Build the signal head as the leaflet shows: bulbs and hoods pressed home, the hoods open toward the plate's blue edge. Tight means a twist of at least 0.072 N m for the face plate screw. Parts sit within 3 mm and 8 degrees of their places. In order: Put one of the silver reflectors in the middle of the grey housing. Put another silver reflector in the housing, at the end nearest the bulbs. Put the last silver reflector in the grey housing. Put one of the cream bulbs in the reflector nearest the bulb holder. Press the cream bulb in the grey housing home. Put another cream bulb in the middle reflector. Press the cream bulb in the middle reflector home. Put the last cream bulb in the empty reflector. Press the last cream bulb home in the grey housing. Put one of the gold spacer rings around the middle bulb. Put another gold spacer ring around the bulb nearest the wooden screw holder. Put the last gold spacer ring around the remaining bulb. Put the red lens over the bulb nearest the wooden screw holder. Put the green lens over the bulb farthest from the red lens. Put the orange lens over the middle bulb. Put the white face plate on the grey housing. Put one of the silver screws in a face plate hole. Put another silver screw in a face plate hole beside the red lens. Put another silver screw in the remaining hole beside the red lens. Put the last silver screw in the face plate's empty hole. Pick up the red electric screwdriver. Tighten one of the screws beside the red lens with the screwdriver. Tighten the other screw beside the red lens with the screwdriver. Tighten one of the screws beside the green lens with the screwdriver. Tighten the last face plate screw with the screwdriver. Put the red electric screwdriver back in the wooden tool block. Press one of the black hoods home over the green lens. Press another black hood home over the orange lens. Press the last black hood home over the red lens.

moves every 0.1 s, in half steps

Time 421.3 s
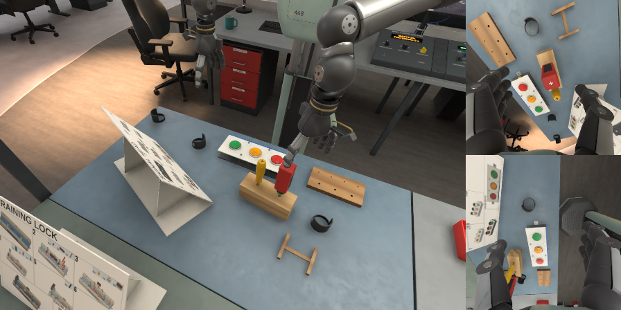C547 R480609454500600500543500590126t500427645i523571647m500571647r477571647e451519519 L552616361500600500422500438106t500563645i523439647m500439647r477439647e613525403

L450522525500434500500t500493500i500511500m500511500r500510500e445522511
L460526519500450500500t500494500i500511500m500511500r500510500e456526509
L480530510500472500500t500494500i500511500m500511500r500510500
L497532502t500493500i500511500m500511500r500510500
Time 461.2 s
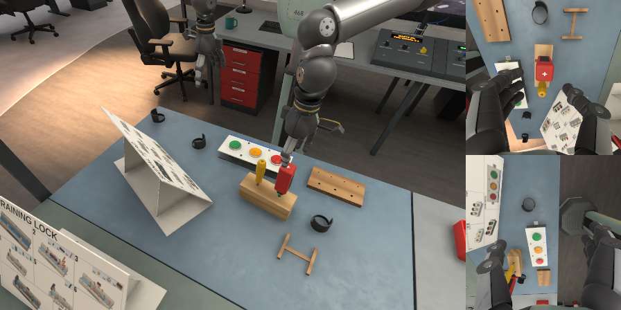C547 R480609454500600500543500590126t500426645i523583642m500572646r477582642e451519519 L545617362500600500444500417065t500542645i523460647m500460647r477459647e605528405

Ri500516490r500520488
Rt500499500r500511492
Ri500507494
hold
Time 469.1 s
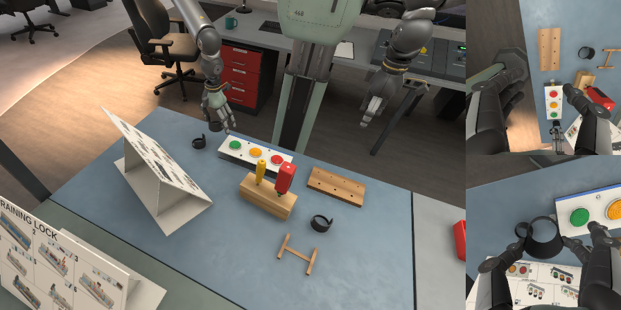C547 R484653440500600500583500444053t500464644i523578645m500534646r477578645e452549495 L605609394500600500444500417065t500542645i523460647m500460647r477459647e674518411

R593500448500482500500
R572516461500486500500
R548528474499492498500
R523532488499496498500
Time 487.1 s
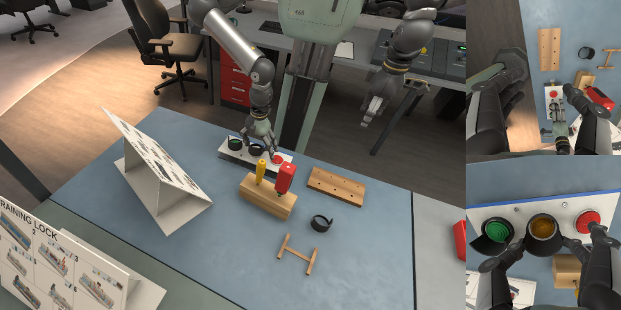C547 R525665416500600499589499454051t500465644i523578645m500533646r477578645e479560464 L605609394500600500444500417065t500542645i523460647m500460647r477459647e674518411

R501510502
R499510503
R499510503
R499508503
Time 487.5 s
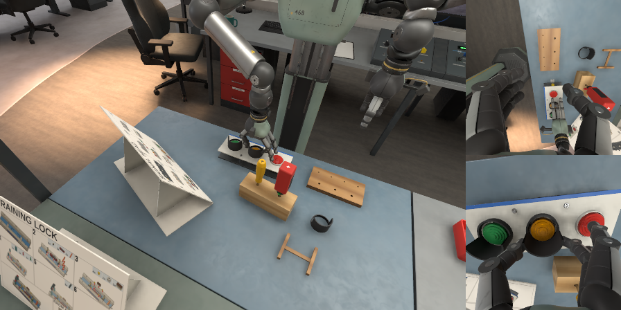C547 R525667416500600499589499454051t500465644i523578645m500533646r477578645e479561464 L605609394500600500444500417065t500542645i523460647m500460647r477459647e674518411

R499504503
hold
hold
R499510503
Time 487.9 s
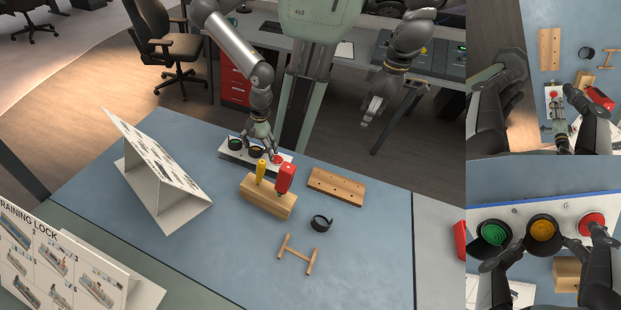C547 R525667416500600499589499454051t500465644i523578645m500533646r477578645e479561464 L605609394500600500444500417065t500542645i523460647m500460647r477459647e674518411

R499516503
R500520504
R501524502
R501528502
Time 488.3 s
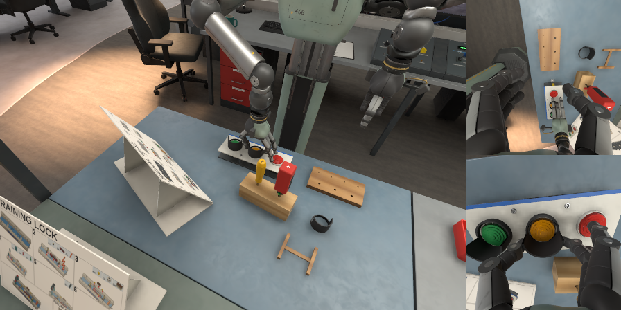C547 R525668416500600498589499454050t500465644i523578645m500533645r477578645e480562464 L606609395500600500444500417065t500542645i523460647m500460647r477459647e674518411

R499532503m500445470
R499536503
R500538504
R500534507m500447473
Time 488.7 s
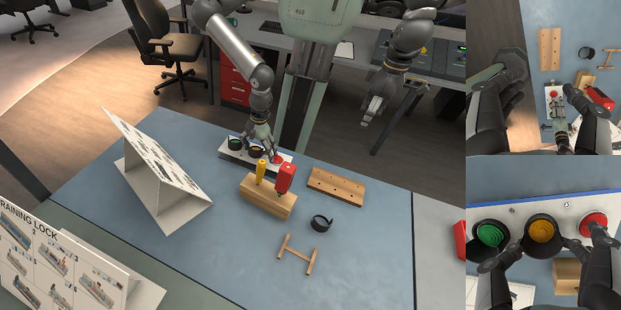C547 R525669416500600498589499455050t500464644i523578645m500531644r477578645e480563463 L606609394500600500444500417065t500542645i523460647m500460647r477459647e674518411

hold
hold
hold
R500522507
R500510507
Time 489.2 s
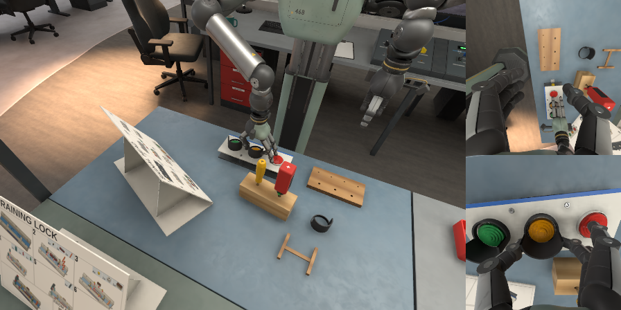C547 R525669416500600498589499455050t500464644i523578645m500531644r477578645e480563463 L606609394500600500444500417065t500542645i523460647m500460647r477459647e674518411

R499504506
R500498507
R500494507
R499492506
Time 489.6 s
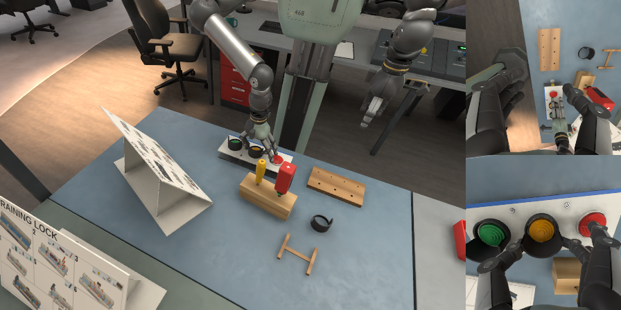C547 R525669416501600499589499455050t500464644i523578645m500531645r477578645e479562464 L605609394500600500444500417065t500542645i523460647m500460647r477459647e674518411

Rm500446471
hold
hold
Lt500502500i500496501m500498500r500497501
Lt500510503i500486501m500490502r500486501
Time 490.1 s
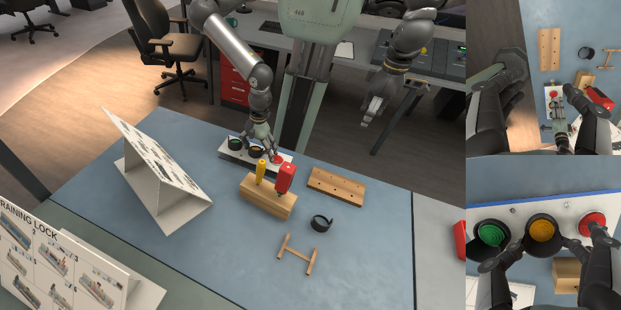C547 R525668416501600498589498455050t500464644i523578645m500532645r477578645e479562464 L605609394500600500444500417065t500542645i523459647m500460647r477459647e674518411

Lt500519503i500460496m500478502r500461496
Lt500527501i500450487m500471500r500449488
Lt500525498i500459485m500476498r500459486
Li500474486m500486497
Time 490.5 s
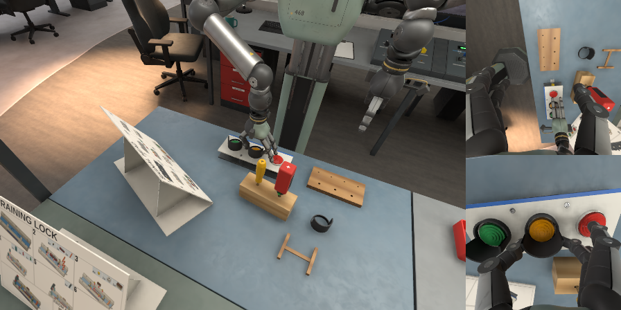C547 R525668416501600498589498455050t500464644i523578645m500532645r477578645e479562464 L605609394500600500444500417110t500563648i523418642m500435649r477416642e674518411

Lt500509497i500486491r500488491
Li500492494r500491493
hold
R500496504t500521495m500469490 L495506496500502500500t500498499m500503500
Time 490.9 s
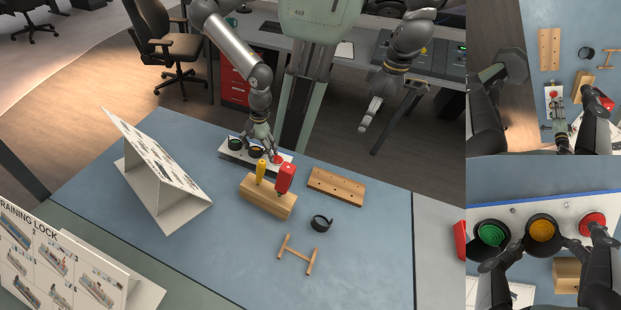C547 R525668416501600498589498454050t500464644i523578645m500532645r477578645e479562464 L605609394500600500444500417126t500574645i523398630m500426647r477399630e674518411

R500502504t500499500m500499500e511496491 L489518483500508500500t500494500m500507500
R500504504m500500501 L480534465500514500500t500491500m500510500
Rm500500501 L470548448500522500500t500490500m500511500
Rt500501500m500499500 L464562435500532500500t500490500m500511500
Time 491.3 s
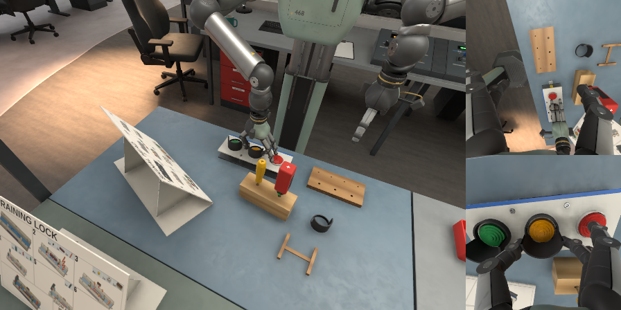C547 R525669416501600498589499454055t500462644i523578645m500534646r477578645e480562464 L602615388500600500437500422115t500567645i523400632m500435647r477397629e668520407

R499500506t500499500m500500499 L458570427498540501500t500492500m500511500
R499492506t500496500i500502499m500504499r500502499 L456572424498546501500t500494500m500511500
R500482504t500491500i500513493m500509500r500512494 L457576421497550499500t500494500m500511500e421552465
R498466504t500492501i500517490m500509501r500517491 L457576421497550502500t500494500m500511500e423566468
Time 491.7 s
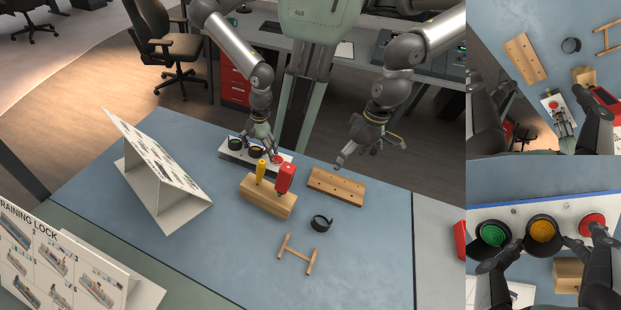C547 R525667416500600499589499454062t500459644i523581644m500538645r477581643e479561464 L592633368501600501413501450090t500558646i523401632m500450647r477397629e652529400

R496448505t500496501i500517489m500506501r500516490 L458578422498550501500t500493500m500505500e417570474
R486436511i500513491m500502501r500512491 L459580424498548501500t500492500m500504500e406568482
R469430527t500501500i500509493r500508493 L458584427498546501500t500491500e403574488
R450426541i500506495m500499500r500509492e451448543 L464582440497540502500t500499500m500506500e411580497
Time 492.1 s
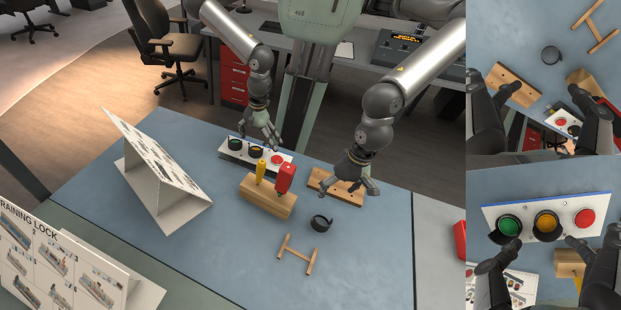C547 R521654419500600499589499454072t500454645i523600632m500544647r477596635e474553467 L584651351500600501401500485076t500550646i523401632m500456647r477397629e632544396

R439422553r500508493e448430552 L473578458498530501500t500486499i500499499m500527495r500503502e419584507
R432418560501500502500i500503497e447424562 L484568475498520501500t500501499i500497497m500500499r500501500e435574510
R428420562e451420572 L495552492t500498499m500494500r500500499
R428424562503500501500e452432580 L500532500t500499500m500488502r500498498
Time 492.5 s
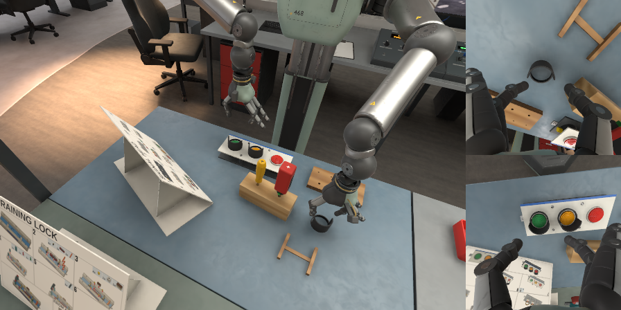C547 R507637431500600498589499454070t500455645i523600632m500543647r477601631e462536482 L579666344500600501400500501064t500546645i523401633m500464646r477399630e620558397

R426424563i500504496e458442586 L502512503497500499500t500499500i500497498m500493501r500499499
R426426563e466444588
R427426561e469454593 Li500496496
R432432557e479462587 Li500498498
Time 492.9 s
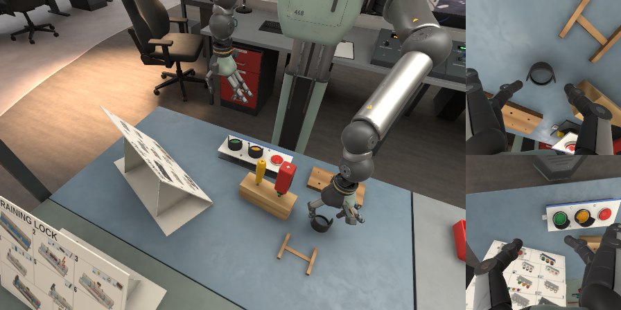C547 R493623443500600499589499454070t500455645i523600631m500543647r477601631e453524504 L579668344500600500400500501070t500545645i523399631m500458647r477398629e619559397

R441440552e487464577 L501498502
R453452542e493476559
R468466528
R480478517
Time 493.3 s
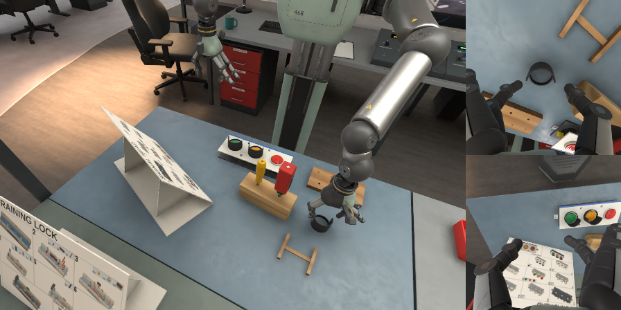C547 R480610454501600499589499454070t500455645i523600631m500543647r477601631e450519519 L579668344500600500400500501070t500545645i523398629m500457647r477398629e619559398

hold
hold
R503498501
hold
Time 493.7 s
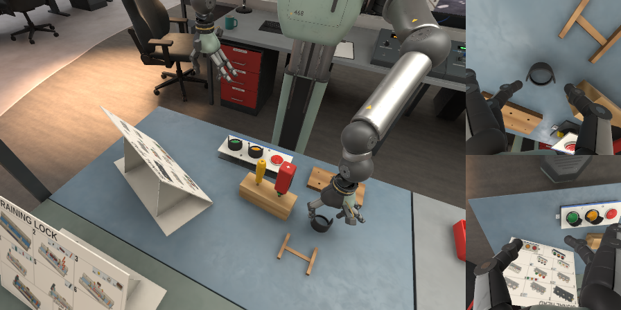C547 R479609455501600500589499454070t500455645i523600631m500543647r477601631e450519520 L579668344500600500400500501070t500545645i523398629m500457647r477398629e619559398

hold
hold
R504500502 L500498504
hold
R504498502
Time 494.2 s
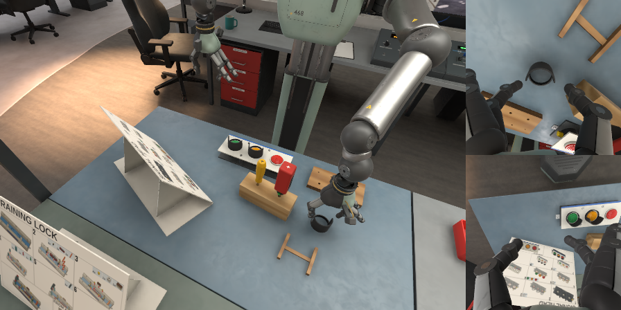C547 R479609455500600500589499454070t500455645i523600631m500543647r477601631e450519520 L579668344500600500400500501070t500545645i523398629m500457647r477398629e619559397

hold
hold
L507518507
L511540510
L510548508
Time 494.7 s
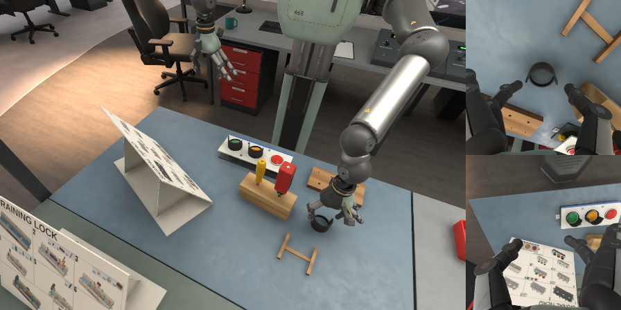C547 R479609455500600500589499454070t500455645i523600631m500543647r477601631e450519520 L580672345500600500400500501070t500545645i523398629m500457647r477398629e619562398

L505542504
L502524503
L504506502
hold
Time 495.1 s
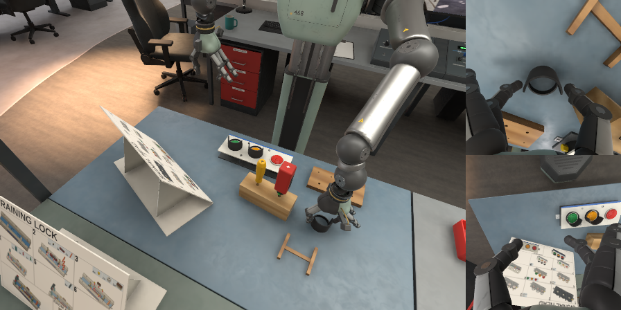C547 R479609455500600500589499454070t500455645i523600631m500543647r477601631e450519520 L580678345500600500400500501070t500545645i523398629m500457647r477398629e617567399

hold
hold
Lt500498500m500502500r500499500
Lt500495500m500505500
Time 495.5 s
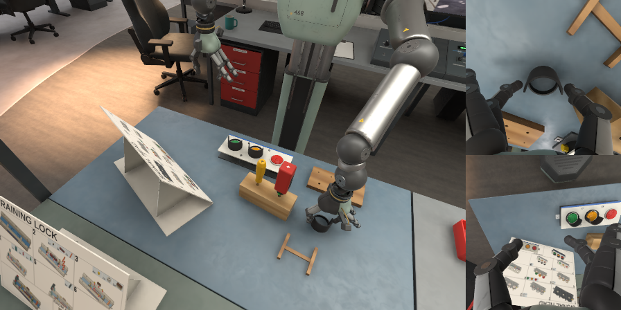C547 R479609455500600500589499454070t500455645i523600631m500543647r477601631e450519520 L580678345500600500400500501069t500544645i523398629m500458647r477397628e617567399

hold
Lt500495500m500505500
L502498503t500495500m500505500
Lt500495500m500505500
Lt500499500m500501500
Lt500486498i500502502m500522495r500502502
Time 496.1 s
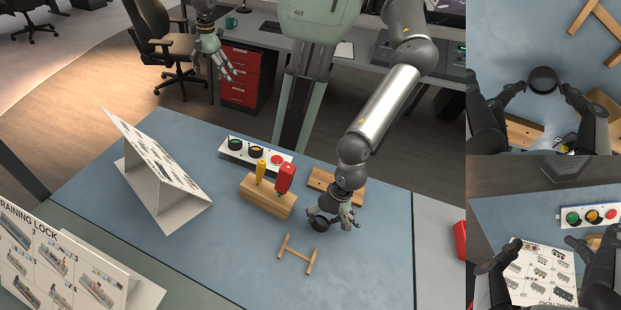C547 R479609455500600500589499454070t500455645i523600631m500543647r477601631e450519520 L580678345500600499400500501058t500539645i523398629m500463647r477397629e617567399

Lt500471491i500506505m500544483r500505504
Lt500459484m500556470r500508506
Li500506505r500507505
Lt500459484i500506505m500556469r500506505
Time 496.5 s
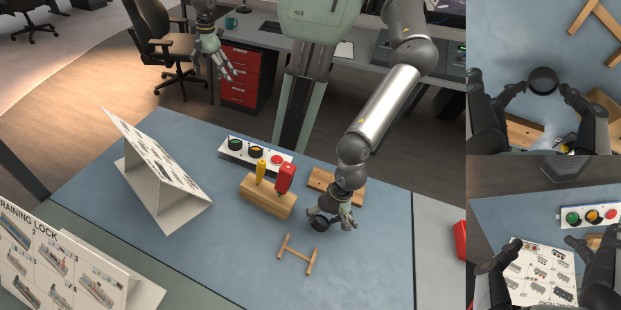C547 R479609455500600500589499454070t500455645i523600631m500543647r477601631e450519520 L580678345500600500400500501053t500536644i523404635m500465646r477405635e617567399

Li500507505r500507504
Li500507505m500557469r500507504
Lr500507504
L502494503i500505503r500507504
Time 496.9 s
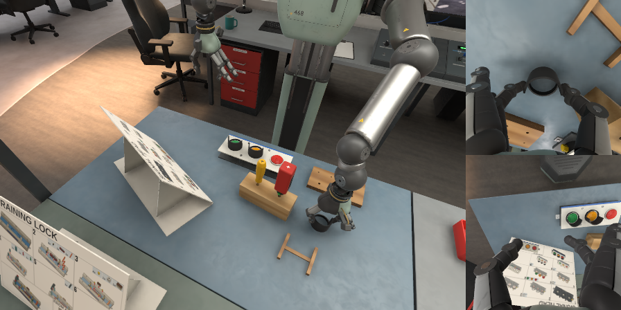C547 R479609455500600500589499454070t500455645i523600631m500543647r477601631e450519520 L580678345500600500400500501053t500536644i523411640m500466646r477413640e617567399

L502478503501502502500
L503460508r500507504
L502452525500504500500i500504502r500506503
L498448549500508500500
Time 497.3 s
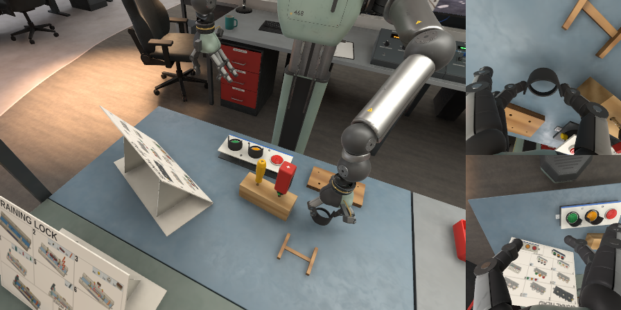C547 R479609455500600500589499454070t500455645i523600631m500543647r477601631e450519520 L580672347500600500400500503052t500536644i523415642m500466646r477419644e622560397

L495448579500512500500e560460490
L492454600500516500500i500503502e558466494
L487458610500520500500e543468497
L479464613500520500500e523472499
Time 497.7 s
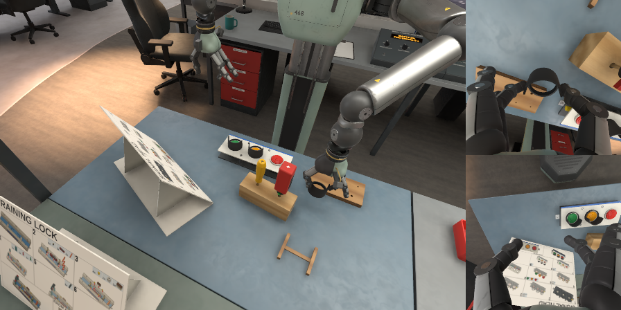C547 R480609455500600500589499454070t500455645i523600631m500543647r477601631e450519520 L578661370500600499401500516052t500536644i523418644m500466646r477422645e636551395

L464466608500520500500i500500499
L451466605502522499500
L435466596502522499500
L424470586502520499500i500503501
